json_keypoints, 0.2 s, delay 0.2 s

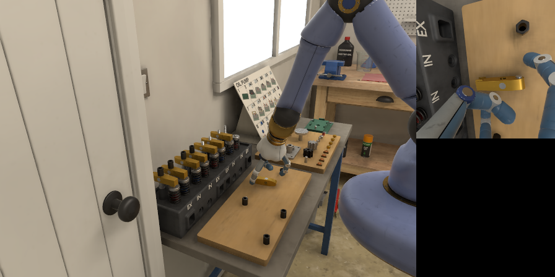R 490 -61 67, 35 -25 -90, -75 51 -43, 90, tips 0 27 99, 57 33 146, -57 33 147. Base. Camera 141 823 594, 49 -77 -40, -85 -52 -3
{"arm": {"points": [447.7, -31.5, 175.1, 530.8, -89.2, 90.3, 448.7, -33.3, 43.1], "thumb": [0.0, 27.4, 99.1], "index": [56.9, 32.7, 146.3], "middle": [-57.0, 33.0, 146.7]}, "base": [0.0, 0.0, 0.000]}

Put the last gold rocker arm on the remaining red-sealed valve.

{"arm": {"points": [431.4, -9.8, 168.8, 524.6, -83.7, 111.7, 459.1, -30.6, 41.6], "thumb": [0.0, 27.6, 99.3], "index": [56.7, 32.6, 146.3], "middle": [-57.2, 32.9, 146.1]}, "base": [0.1, -0.1, 0.000]}
